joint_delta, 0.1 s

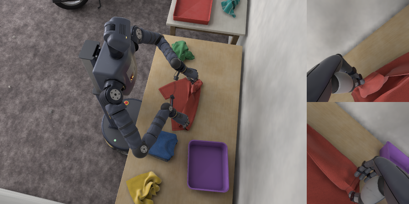R joints 54 44 -85 119 20 -78 82, 470 -130 836, 0 0 -100, 100 -1 0, 36, tips 15 21 124, 21 72 125, 4 72 125, -12 70 121, -28 73 109. L joints 25 39 -45 124 9 -80 55, 503 158 893, 18 -1 -98, -98 1 -18, 0, tips 12 -48 123, 21 -44 124, 2 -48 126, -12 -46 122, -28 -49 109. Torso joints 717. Base. Camera 454 -776 2382, -12 44 -89, 98 21 -2

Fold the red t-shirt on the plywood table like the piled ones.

R506508506516510490497499t500501500i500500500m500500500r500502500l500500500 Lt508467482i498516491m504512493l500500500 B500500500
